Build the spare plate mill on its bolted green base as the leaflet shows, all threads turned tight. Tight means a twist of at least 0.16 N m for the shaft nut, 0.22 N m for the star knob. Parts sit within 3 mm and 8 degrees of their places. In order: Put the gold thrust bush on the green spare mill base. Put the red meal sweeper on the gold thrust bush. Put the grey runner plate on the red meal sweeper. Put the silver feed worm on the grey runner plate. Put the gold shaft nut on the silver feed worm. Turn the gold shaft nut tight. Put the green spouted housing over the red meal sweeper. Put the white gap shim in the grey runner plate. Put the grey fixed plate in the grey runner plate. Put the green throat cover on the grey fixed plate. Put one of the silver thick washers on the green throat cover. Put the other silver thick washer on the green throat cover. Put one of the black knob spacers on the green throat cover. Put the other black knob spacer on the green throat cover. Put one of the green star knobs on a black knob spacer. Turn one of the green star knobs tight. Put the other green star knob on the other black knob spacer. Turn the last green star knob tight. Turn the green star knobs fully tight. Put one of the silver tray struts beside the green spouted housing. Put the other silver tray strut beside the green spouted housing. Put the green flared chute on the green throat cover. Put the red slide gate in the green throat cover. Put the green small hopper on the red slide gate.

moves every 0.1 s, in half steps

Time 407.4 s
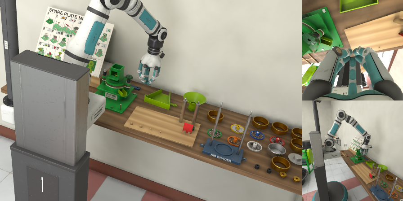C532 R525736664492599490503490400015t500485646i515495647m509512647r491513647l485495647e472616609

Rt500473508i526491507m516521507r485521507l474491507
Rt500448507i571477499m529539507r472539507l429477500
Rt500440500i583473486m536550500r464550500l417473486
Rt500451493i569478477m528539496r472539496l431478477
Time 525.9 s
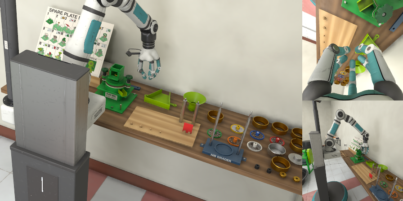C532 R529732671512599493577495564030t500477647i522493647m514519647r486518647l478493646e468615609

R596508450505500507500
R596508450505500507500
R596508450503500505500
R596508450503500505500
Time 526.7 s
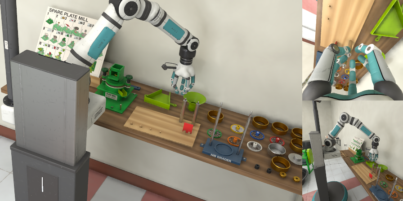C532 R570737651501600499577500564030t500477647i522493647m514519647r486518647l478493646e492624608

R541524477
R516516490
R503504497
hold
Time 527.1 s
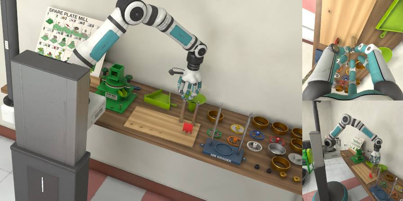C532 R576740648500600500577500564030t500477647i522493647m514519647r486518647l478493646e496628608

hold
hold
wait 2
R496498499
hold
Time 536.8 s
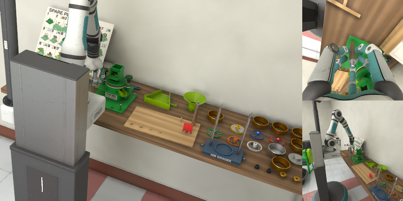C532 R457753675502600501578498563031t500476646i522493646m514518646r486519647l478493646e449612610

hold
hold
R501474498
R501448498
R503424497
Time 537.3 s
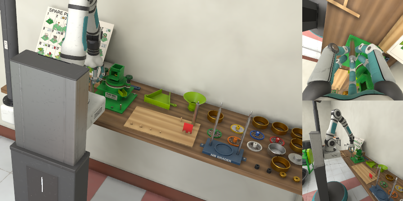C532 R457748676502600501578498563031t500476646i523493647m514519647r486519646l478492647e449611606

R507418495i499500500m499499500
R532430490t500501500
R560454486
R586478479
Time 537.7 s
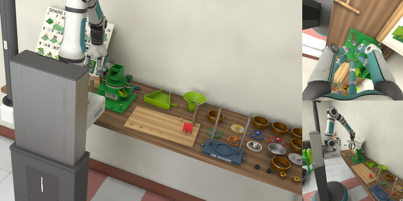C532 R463734674502600501578498563030t500477646i522493647m513519647r486519646l478492647e448608594

R602492477
R609498475500500500500
R610500473
R610502473
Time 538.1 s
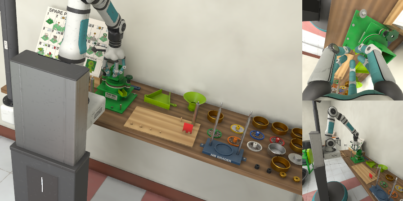C532 R485733669501600501578499563030t500477646i522493647m513518647r486519646l478492647e451608594

R612500475r501500500
R610500473498500499500
R610500473
R610502473
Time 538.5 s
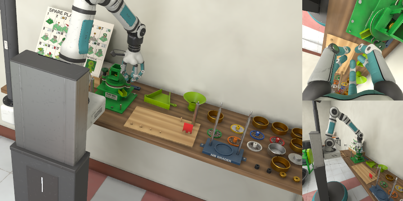C532 R508733663501600501578499563030t500477646i522493647m513518647r487519646l478492647e458610597

R610502473
R610500473
R609500475
R609500475
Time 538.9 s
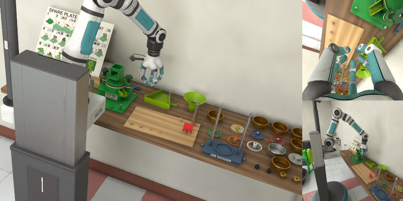C532 R531733658501600501578499563030t500477646i522493647m513518647r487519646l478492647e468612601

R609500475500500500500
R609500475
R607500473498500499500
R607498473
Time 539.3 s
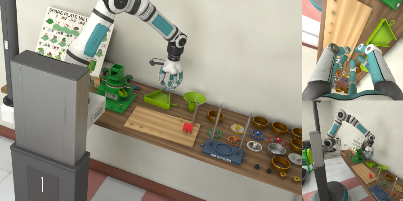C532 R555733652500600501578500563030t500477646i522493647m513518647r487519646l478492647e481618605

R607498473
R607500473
R604500474
R600504475
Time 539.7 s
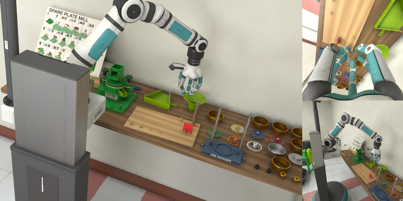C532 R578734647500600500578500563030t500477646i522493647m513518647r487519646l478492647e495626606

R589512479
R556526484
R522534493
R501522498
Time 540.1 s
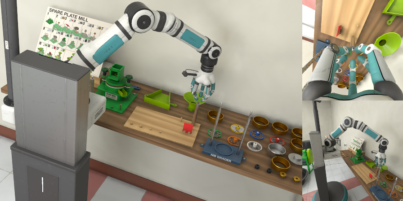C532 R591739643500600500578500563030t500477646i522493647m513518647r487519646l478492647e505635607

R496506499
R496498499500500500500
hold
hold
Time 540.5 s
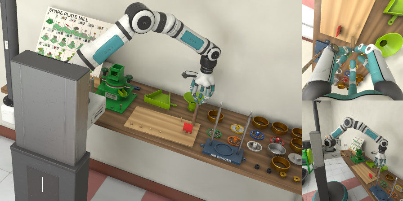C532 R591740643500600500578500563030t500477646i522493647m513518647r487519646l478492647e505635607

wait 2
R496498499
R494496500
R494496500
hold
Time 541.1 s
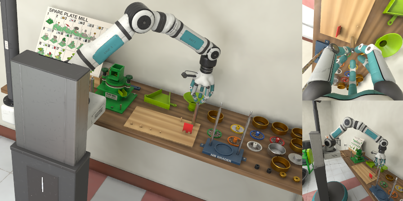C532 R590740644500600500578500563030t500477646i522493647m513518647r487519646l478492647e505635607

hold
hold
R498516499
R498536499
R498548499
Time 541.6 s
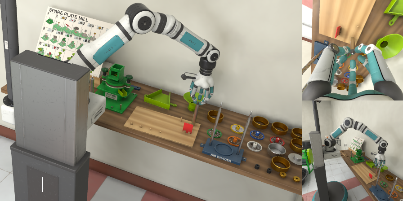C532 R590744644500600500578500563030t500477646i522493647m513518647r487519646l478492647e506636608

R498548499
R496538499
R496526499
R498510499
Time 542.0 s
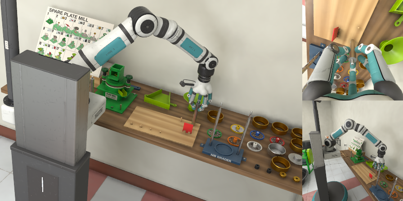C532 R590752644500600500578500563030t500477646i522493647m513518647r487519646l478492647e509639609

R498502499
hold
Rt500501500i498501500m499498500r500499500l502501500
Rt500504500i495502500m497495500r502496500l505502500
Rt500505500i495502500
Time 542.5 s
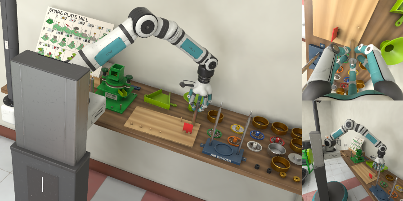C532 R591753644500600500578500563027t500478646i521493647m512517647r487518647l479493647e509640609

Rt500505500i494502500m497495500r503496500l505502500
Rt500505500i494502500m496495500r503496500l505502500
Rt500505500i494502500m496495500r503496500l505502500
Rt500499500i498501499m499499499r503496500l501500499
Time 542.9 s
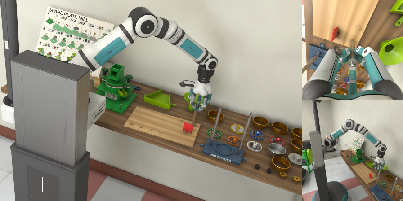C532 R591753644500600500578500563017t500483647i515495648m509513648r490514647l483495648e509639609

Rt500503498i494502497m496495497r503496498l506502497
Rt500508495i488504492m492489492r507491493l512504492
Rt500513493i482506489m489484489r510487489l518506489
Rt500513493i481506488m488483488r511486489l519507489
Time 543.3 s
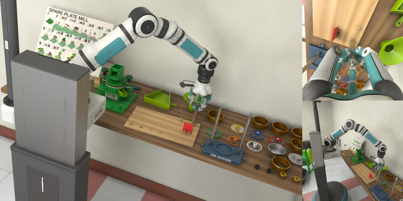C532 R591753644500600500578500563015t500484646i514496647m508512647r491512646l485495646e509640609

hold
Rm489484488
Rl518506489
Rr510486490
R497494497
R497478497
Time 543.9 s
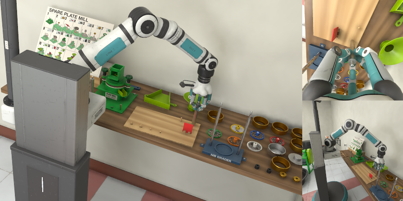C532 R590752643500600500578500563014t500484646i514496647m508512647r491512646l485495647e509639609

R497458500
R494446500
R483446501
R454464505
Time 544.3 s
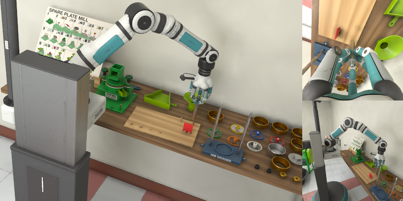C532 R588742644500600500578500563014t500484646i514496647m508512647r491512646l485495647e505635607

R423482513
R402492516
R393492517
R389492516500500500500
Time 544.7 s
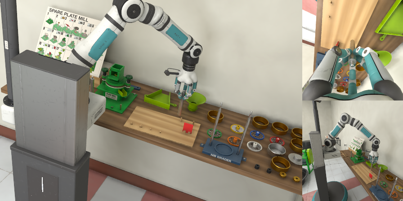C532 R568741648501600500578500563014t500484646i514496647m508512647r491512646l485495647e493625607

R389494516
R391494517
R391494517
R391494517
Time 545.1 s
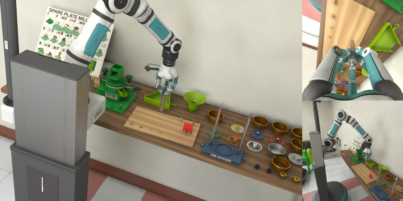C532 R544740652501600500578499563014t500484646i514496647m508512647r491512646l485495647e479617605

R392494515
R392494515
R392494515i481504489m490483489l518507489
R392496515
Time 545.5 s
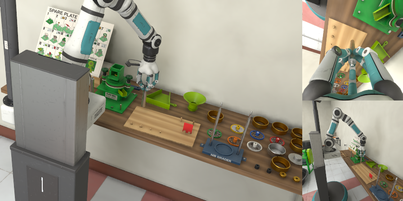C532 R521740656501600500578499563014t500484646i514495647m509511647r491512646l485495647e467612601

R393496517
R393494517
R400496515
R428508510
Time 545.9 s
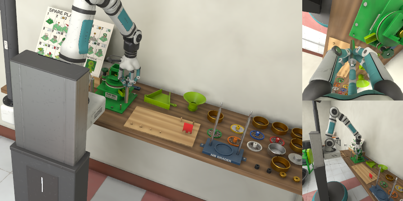C532 R500739660501600500578499563014t500484646i514495647m509511647r491512646l485495647e457609597

R458518506
R482514503
hold
hold
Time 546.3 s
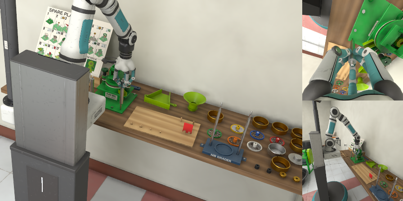C532 R496742660501600500578500563014t500484646i514495647m509511647r491512646l485495647e456609598

hold
hold
hold
R504498498
R505500497
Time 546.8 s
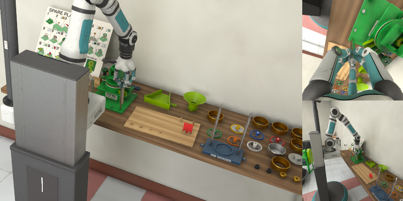C532 R496742660500600500578500563014t500484646i514495647m509511647r491512646l485495647e456609598

hold
hold
hold
R498504499502500501500i481505488m489484488l518506489
R497508500
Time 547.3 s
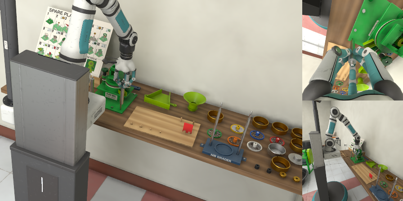C532 R496743660500600500578500563014t500484646i514495647m509511647r491512646l485495647e457609598

R500510500
R503506500
R501506498
R500504497
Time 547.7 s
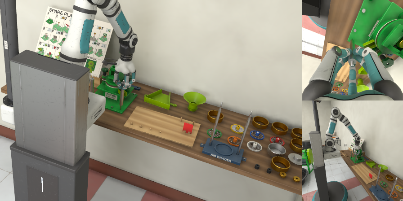C532 R496745661500600501578500563014t500484646i514495647m508511647r491512646l485495647e458610600

R500502497
hold
hold
R501510498
R500522497
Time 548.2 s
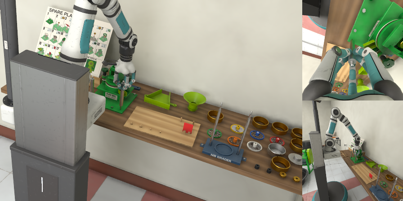C532 R496746661500600501578500563014t500484646i514495647m508511647r491512646l485495647e458610601

R500528497
R501526498
R501522498
R500514497t500509495i486504492m492487492r507489493l514504492
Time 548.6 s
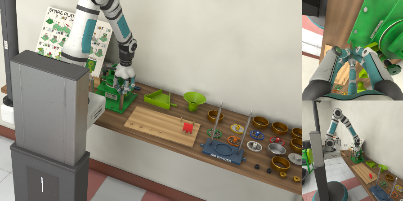C532 R497752661500600500578500563014t500484646i514495647m508511647r491512646l485495647e461612605

R500506497t500503499i495501498m497495498r503496498l505501498
Rt500499500i501500500m500501500r500501500l499500500
hold
Rt500499499m500501499r500501499
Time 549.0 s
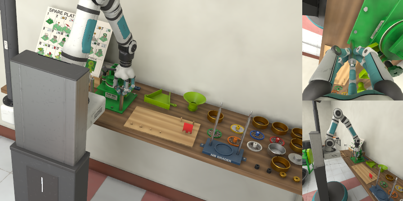C532 R496753660500600501578500563018t500482646i516495647m509513647r490514646l483494647e461612605

Ri500500499m501500499r499501499l499500499
Rt500497500i503499500m502502500r498502500l497499500
Rt500493500i508497499m505507499r496505500l494498499
hold
Rt500497500i505498500m503504500l497499500
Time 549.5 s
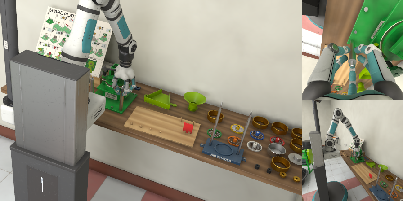C532 R496753660500600501578500563030t500476646i522493646m513519646r487518646l478493646e461612605

Ri502500500
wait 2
R500474500
R500448500
R503434500
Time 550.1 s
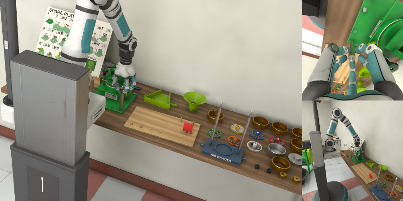C532 R496748661500600501578500563031t500476646i523493646m514519647r486519646l478493647e459610602

R507436501500498500500t500497501i502499501m501502500r499502501l498499500
R515450507500496500500t500494501i505498501m503505500r497505501l494498500
R522468514499494502500t500491500i509497500m505507500r495507500l491497500
R527480518499494502500t500490500i511496500m507509500r494509500l489497500
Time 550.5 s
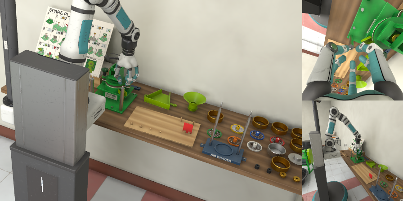C532 R499737662500600501576500565041t500471647i527491647m516523647r484523647l473491646e456609597

R530486520500492500500t500489500i511496500m507510500r493510500l489496500
R531490519501492498500t500489500i511496500m507510500r493510500l489496500
R531492519500492500500t500489500i511496500m507510500r493510500l488496500
R531492519500492500500t500489500i512496500m507510500r493510500l488496500
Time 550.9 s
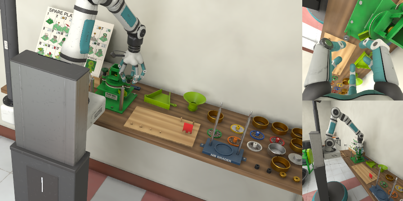C532 R505735667499600500572500569068t500457647i540487647m525534647r476534647l460487647e459610600

R531494522500492500500t500488500i512496500m507510500r493510500l488497500
R531496522501492498500t500488500i512496500m507510500r493510500l489497500
R533500520501492498500t500488500i511497500m507510500r493510500l489497500
R531502519500492500500t500489500i511497500m507510500r493510500l489496500
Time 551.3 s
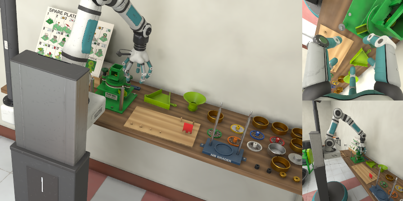C532 R512734672500600501568500573097t500443647i553482647m533546647r467545647l447483647e463612605

R531504519500492500500t500489500i511497500m507510500r493510500l488496500
R530506520501492498500t500489500i512496500m507509500r493510500l488496500
R530506520501492498500t500489500i512496500m507509500r493509500l488496500
R531506519500492500500t500489500i511496500m507509500r493509500l489496500
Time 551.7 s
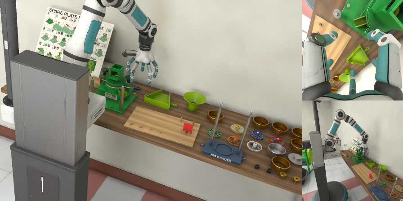C532 R519736676500600500563500577125t500429647i567478647m541557647r459557647l433478647e468615610

R531506519500492500500t500490500i510497500m506509500r493508500l490497500
R531506519500492500500m504506499
R530506520501492498500
R530508520501492498500
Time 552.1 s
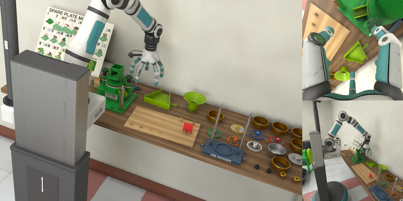C532 R526737681500600500559500581145t500419647i577475647m547565647r452565647l423475647e473618615

R528510519501492498500
R528514516500494500500i500500499
R527518515500494500500
R525520517500494500500
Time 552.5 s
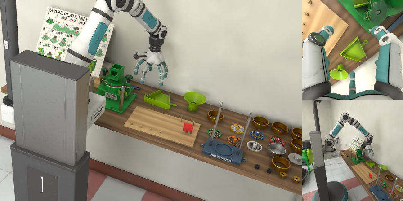C532 R532741685500600500554500584145t500419647i576475647m547565646r452565647l423475647e477622619

R525522517501494498500
R524522515501494498500
R524522515501494498500
R524520515500494500500
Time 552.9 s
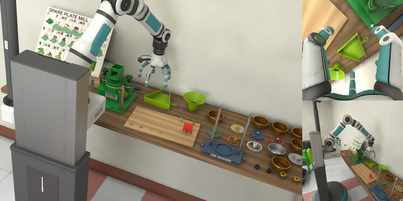C532 R537745689500600500550500586145t500419647i577475646m547565646r452565647l423475647e482627624

R524522515500494500500
R524522515500494500500
R524522515501492498500
R524522515501492498500
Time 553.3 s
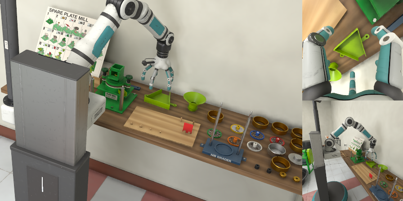C532 R543751693500600500546500589145t500419647i577475646m547565646r452565647l423475647e486632628

R524522515500494500500
R524522515500494500500
R524522515501494498500
R520522514501496498500
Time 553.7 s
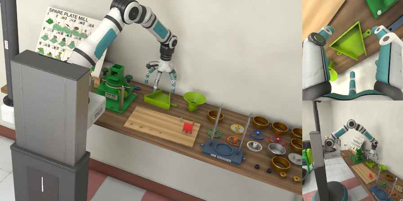C532 R548756696500600500542500591145t500419647i577475646m547565646r452565647l423475647e491638632

R515522510500496500500
R509520505
R503518500
R498510499501500498500
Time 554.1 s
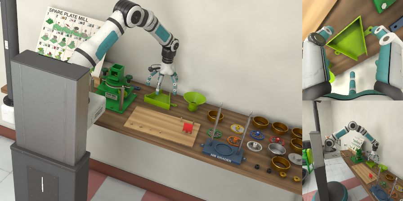C532 R550760698500600500540500592145t500419647i577475646m547565646r452565647l423475647e493642634

R498502499
hold
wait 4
R497498497
hold
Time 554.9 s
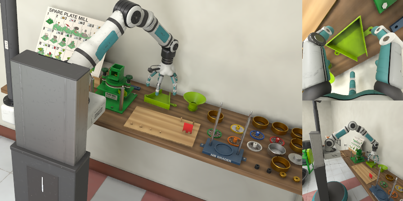C532 R550761698501600500540500592145t500419647i577475646m547565646r452565647l423475647e493642634

hold
hold
R501520498
R501544498
R501560498499500502500
